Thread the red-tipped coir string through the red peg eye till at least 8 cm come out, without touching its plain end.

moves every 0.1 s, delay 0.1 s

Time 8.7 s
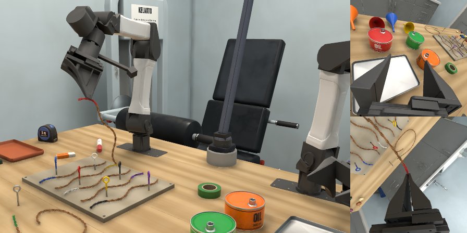C513 R445541473483572433541443429003 L572574413410534475465475590075

R541516488495506484500
R528524492500509491500
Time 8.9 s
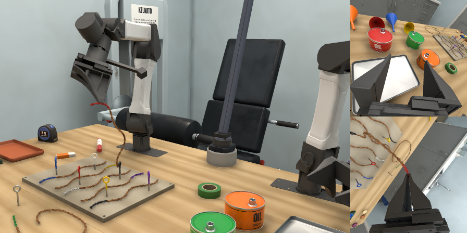C513 R454543470490571430531436430003 L572574413409534475465475590075

R510532496505513501500
R498536499508515507500
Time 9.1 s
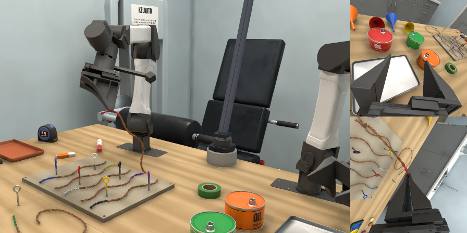C513 R458549469489573432523436427003 L572574413410534475465475590075

R495535500509514509500
R494530501509512508500
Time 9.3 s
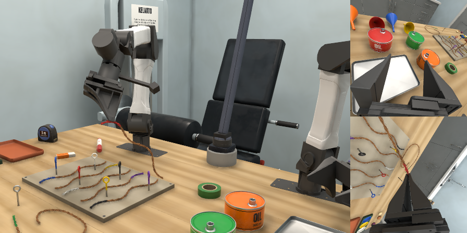C513 R458555469478576438519441421003 L572574413410534475465475590075

R495527503509509506500
R496524506509508505500
